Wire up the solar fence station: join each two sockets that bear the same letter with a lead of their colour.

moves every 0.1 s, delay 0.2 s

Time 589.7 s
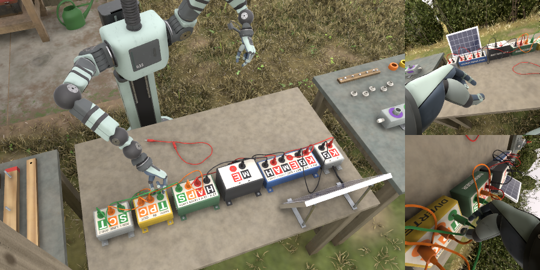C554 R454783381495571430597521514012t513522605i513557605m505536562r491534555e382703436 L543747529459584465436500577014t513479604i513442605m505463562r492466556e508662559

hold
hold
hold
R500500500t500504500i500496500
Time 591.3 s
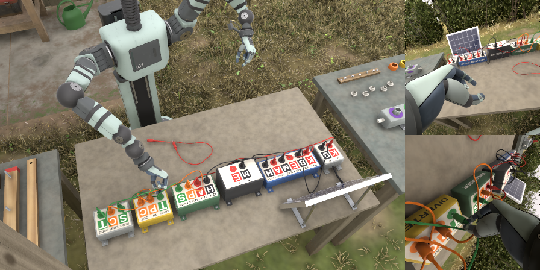C554 R455783380494571430597522514000t513533604i514545605m505537560r491534553e382704436 L543747529459584465436500577014t513479604i513442605m505463562r492466556e508662559

R495514502i503484493r500500498
R494518502501500501500m500500497r500500498
R493520502r500500498
R493520502
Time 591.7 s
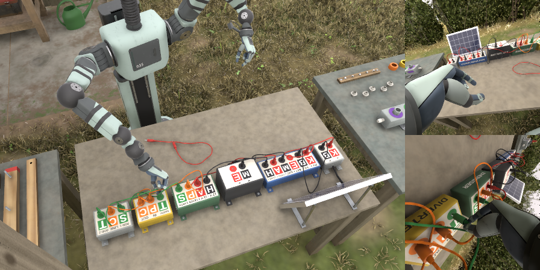C554 R455785380495570429597520514000t513533604i514544605m505537557r491534551e383705435 L543747529459584465436500577014t513479604i513442605m505463562r492466556e508662559

R493519503m500500498r500501498
R492521504
R491524503
R490525503m500501498r500501498
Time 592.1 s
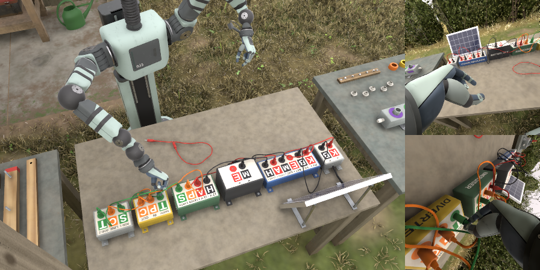C554 R455787380496570428597519513000t513533604i514543605m505537555r491535549e383707435 L543747530459584465436501577014t513479604i513442605m505463562r492466556e508662559

R489524503
R490518503
R492512503
R495506503
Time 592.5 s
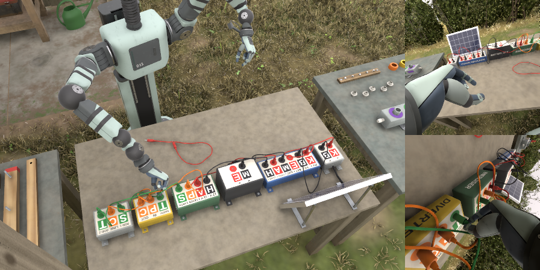C554 R455787380496570428597519514000t512533604i514542605m505538553r491536547e383707435 L543747530459584465436500577014t513479604i513442605m505463562r492466556e509662559

R497501503
R497500503
hold
R497500504
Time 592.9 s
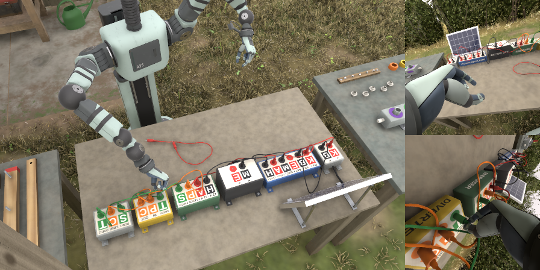C554 R455786380495571430597521514000t513533604i514543605m505538553r491536547e383705435 L543747529459584465436500577014t513479604i513442605m505463562r492466556e508662559

hold
R499499501500500500500
hold
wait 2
R499499501
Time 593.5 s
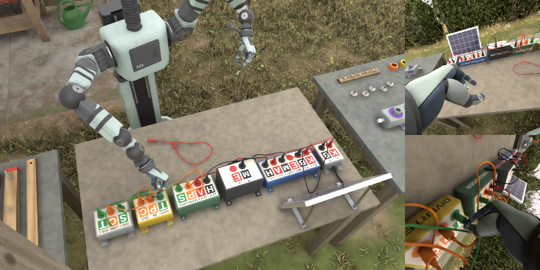C554 R455786380494571430597521514000t514534604i514543605m505538553r491536547e384705436 L543747529459584465436500577014t513479604i513442605m505463562r492466556e508662559

hold
hold
hold
R499499501
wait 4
Rt500513495i502487494r500500501 L486503491499503500500
Rt499503498i500497498m500500502r500499503 L472507480499506501500
Rt498492500i498509500m500499507r500498507 L463510474499508502500
R498499503t498487501i497515501m500500507r500500506 L460511472499509502500
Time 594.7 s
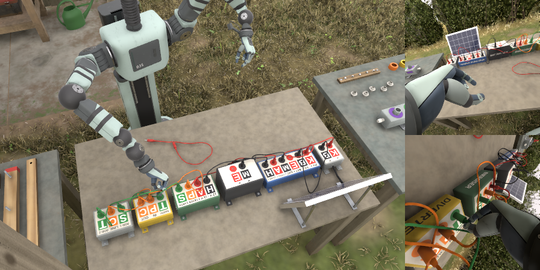C554 R455786379495571430597521514000t515534604i516543605m505538553r491536547e384705436 L539748526457584466438501579014t513479604i513442605m505463562r492466556e507661556

R497492509t499486501i498516500m500500504r500500505 L460512472498509502500
R495484516501501501500t499492501i498513500m500500502r500499503 L460513472498509502500
R492477520503503501500t500497500m500500502 L460513472499509502500e497507471
R488474520506507500500i499500500 L460513472499510502500e496509469
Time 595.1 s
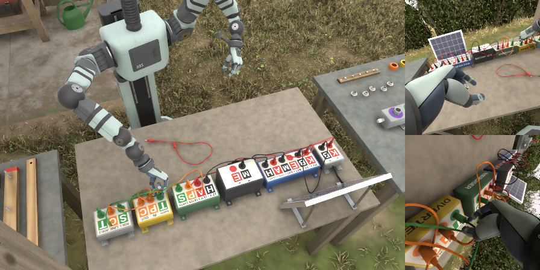C554 R454784382494571430597521514013t513522604i513557605m505537560r491535554e382702436 L522754514450582470449500586014t513479604i513442605m505463562r492466556e505662547

R485476518509511499500i500497500 L460513471499510502500e497510472
R484480516511513499500m500500501 L461514471499509502500e492516459
R484482515512514499500i501498500 L462514472499509502500e483527440
R483484514512515498500m500499501 L460516472499509503500e483524452
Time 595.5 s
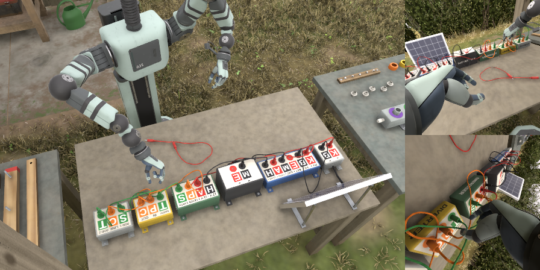C554 R449774390487578439598520505015t513521604i512560605m505537561r491533556e376694440 L505759501444580477462500593014t513479604i513442605m505463562r492466556e503667533

R481485513512515497500i500499500 L459516472499509503500e492512480
R480484514512514497500 L460516473499509502500e500505494
R480484515512514497500 L462516474498509502500e503507493
R479486515512514496500 L462517473499509502500e496514484
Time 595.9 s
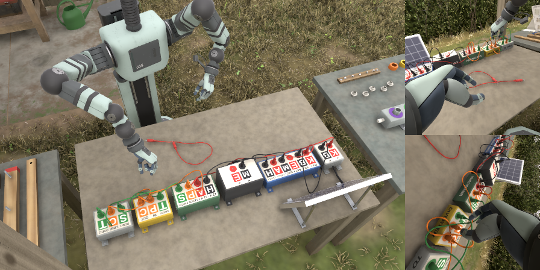C554 R441768397480588458598516487014t513521604i513559605m505536562r491533556e369690443 L487767488438577485475499597014t513479604i513442605m505463562r492466556e498673520

R479488513512514495500 L463519472499509502500e487519475
R477488512512514495500 L462519473499509502500e484521473
R476488512511514494500 L461521474500509503500e494521479
R477487513510514493500 L462523475500509503500e504522484
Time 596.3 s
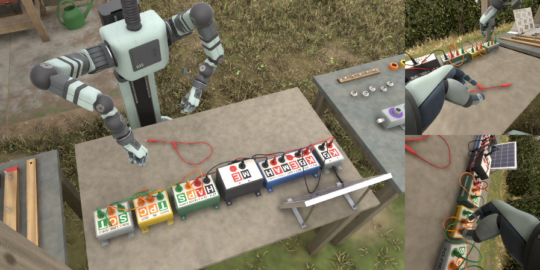C554 R432763403480596479594513469014t513521604i513558605m505536562r491533556e359690446 L471775476434575493489500599014t513479604i513442605m505463562r492466556e494680511

R477488514510514493500 L465524476499509502500e508526485
R477489513511514493500 L467526477499509502500e504530483
R475490513510514492500 L468529480500508502500e504535483
R474490513510513492500 L472532483500508502500e504538484
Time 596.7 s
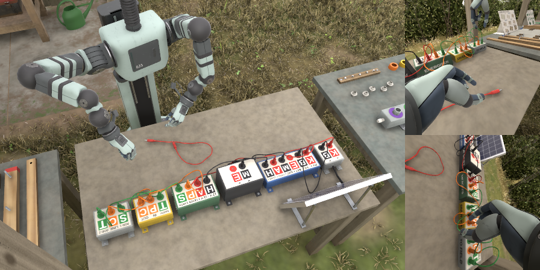C554 R422758409488599499587510452014t513521604i513558605m505536562r491533556e345694450 L454785465431572502503500600014t513479604i513442605m505463562r492466556e496691504

R474490513509513491500 L480529489500505501500e502535487
R475490514509514491500e471536511 L488525496e503528492
R475490514508514490500e474543511 L495514500e503517496
R474491513508513490500e477543513 L499504501e502506499
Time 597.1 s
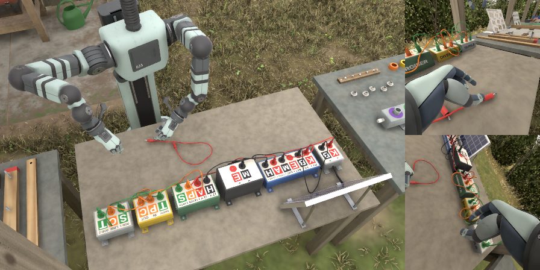C554 R412755415503599514577507437014t513521604i513558605m505536562r491533556e331707456 L443798458430571509513500599014t513479604i513442605m505463562r492466556e497706499

R473491513507513489500
R472492513507513489500
R473491514506513489500e485536521
R474492514506513488500e485528525
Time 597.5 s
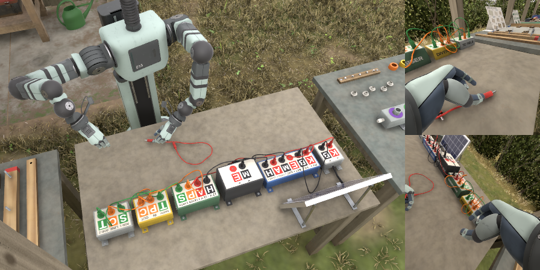C554 R401751421523594523564503423014t513521604i513558605m505536562r491533556e322726463 L442800458430571509512500599014t513479604i513442605m505463562r492466556e498707498

R473494514506513488500e484522531
R475493513504511489500e486519532
R485495508502507494500
R496498503
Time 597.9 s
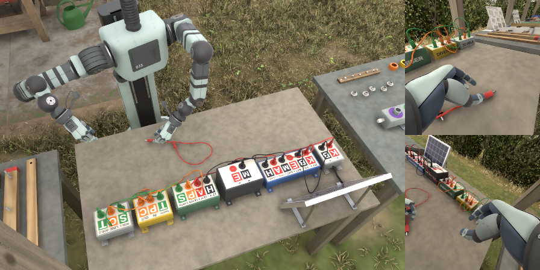C554 R389748426544586525548501412014t513521604i513558605m505536562r491533556e316737476 L442800458430571509512500599014t513479604i513442605m505463562r492466556e498707498

R501499500500500500500
hold
hold
R500498502
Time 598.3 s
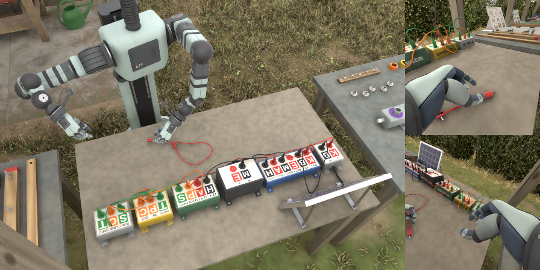C554 R387748427548584524544500410014t513521604i513558605m505536562r491533556e315738477 L443801458430571509512500599014t513479604i513442605m505463562r492466556e498707498

hold
L501499501
hold
L501499501
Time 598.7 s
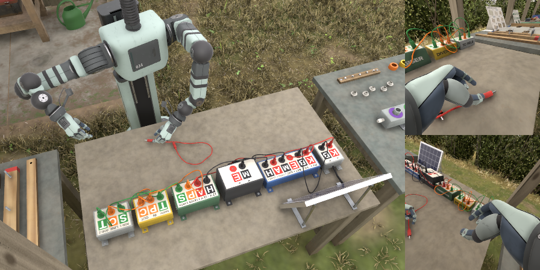C554 R387748427548584524544500410014t513521604i513558605m505536562r491533556e315738477 L442800458430571509512500599014t513479604i513442605m505463562r492466556e498707498

hold
hold
L497504504t500503500i500498500
L494509505
L493510505i500498500
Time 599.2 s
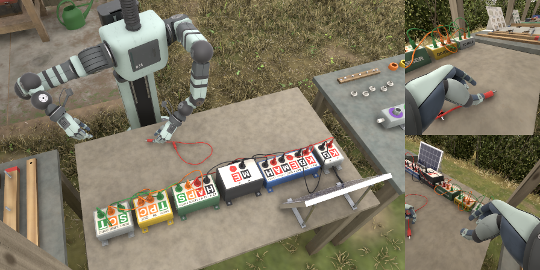C554 R387748427548584524544500410014t513521604i513558605m505536562r491533556e315738477 L443800458430571509512500599014t513479604i513442605m505463562r492466556e498707498

L494509505500499500500
L495508504
L496507504e505511500
L497507503e507510501
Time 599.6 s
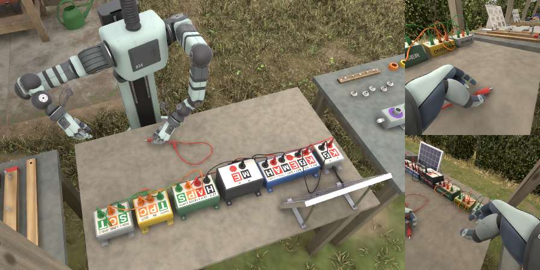C554 R387748427548584524544500410014t513521604i513558605m505536562r491533556e315738477 L440805460430571508511500599018t512482604i513440605m505463562r492466556e497711497

L499506502e506509501
Le502506500
hold
hold
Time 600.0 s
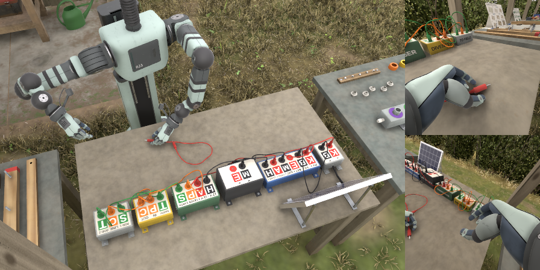C554 R387748427548584524544500410014t513521604i513558605m505536562r491533556e315738477 L439808461430571508511500599018t512482604i513440605m505463562r492466556e499715497

hold
L500500501
L500501501
hold
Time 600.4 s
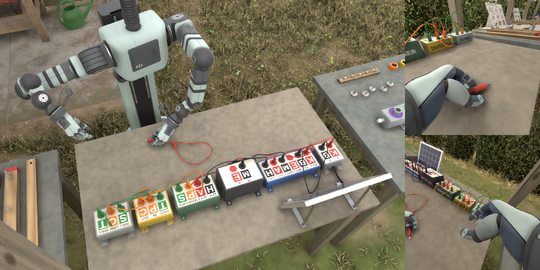C554 R387748427548584524544500410014t513521604i513558605m505536562r491533556e315738477 L439808461430571508511500599018t512482604i513440605m505463562r492466556e499715497

hold
hold
L500501502
L500502502
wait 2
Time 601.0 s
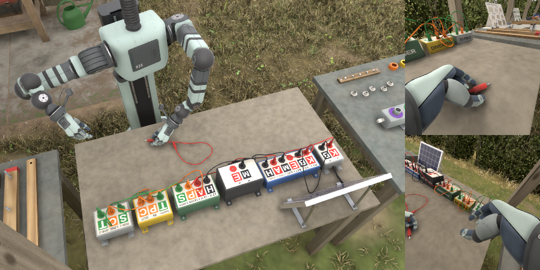C554 R387748427548584524544500410014t513521604i513558605m505536562r491533556e315738477 L439808461430571508511500599018t513482604i513440605m505463562r492466556e499715497

Lt499497500i499502500
L500501501499500500500t499495500i499504500
hold
Lt499495500i500505500
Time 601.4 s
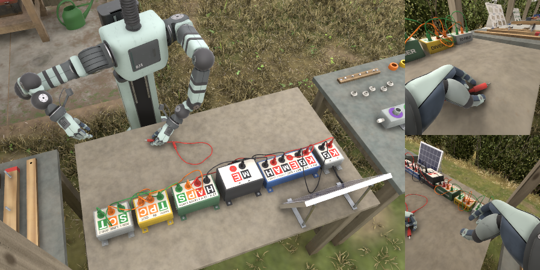C554 R387748427548584524544500410014t513521604i513558605m505536562r491533556e315738477 L439808460430571508511501599016t513480604i513440605m505463562r492466556e499716497

Lt499496500i500505500
Lt499496500i500505500
Lt499496500i500506500
Lt499496500i500506500
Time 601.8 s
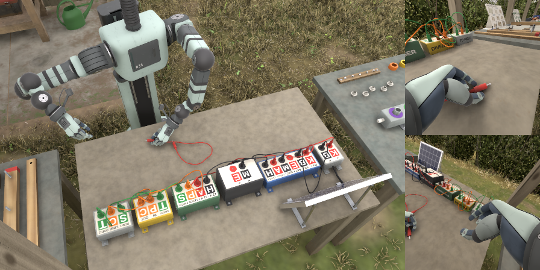C554 R387748427548584524544500410014t513521604i513558605m505536562r491533556e315738477 L439808460429570507511501599009t514476605i513444606m505463562r492466556e499716497

Lt499495500i501507500
Lt499495500i501507500
Lt499495500i501508500
Lt499494498i501508497m500500499r500500499
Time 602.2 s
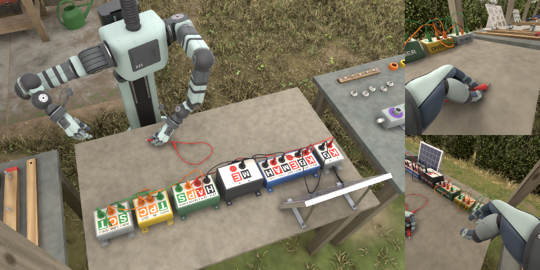C554 R387748427548584524544500410014t513521604i513558605m505536562r491533556e315738477 L439808460429570507511501599003t514472605i513449607m505463562r492466556e499716497

Lt500488495i502514494m500500497r500500498
L500501502t501482492i503519491r500500497
L500499502i503517493m500500497
L500496502i502517493m500500497r500500498
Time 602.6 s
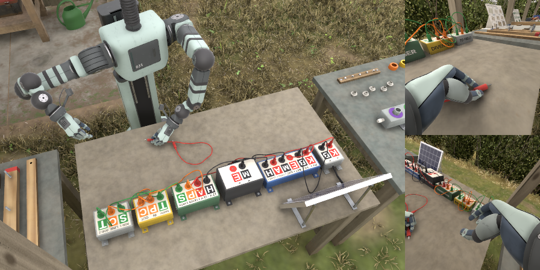C554 R387748427548584524544500410014t513521604i513558605m505536562r491533556e315738477 L439808460430571508511501599001t514471605i515452606m505463560r492466554e499716497

L500493501t501488496i499513495r500500498
L500493501t501493498i497509497m500500497r500500498
L500495501r500500498
Lm500500498r500500498
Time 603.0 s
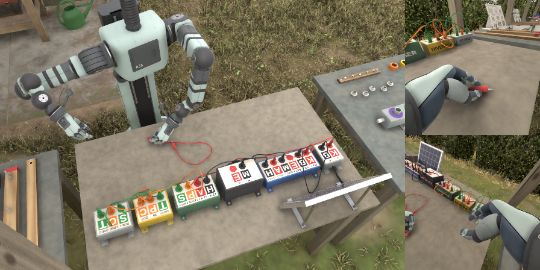C554 R387748427548584524544500410014t513521604i513558605m505536562r491533556e315738477 L438807461430571508511501599001t511471604i517451606m505463557r492466551e499714498

Lm500500498r500499498
hold
hold
hold
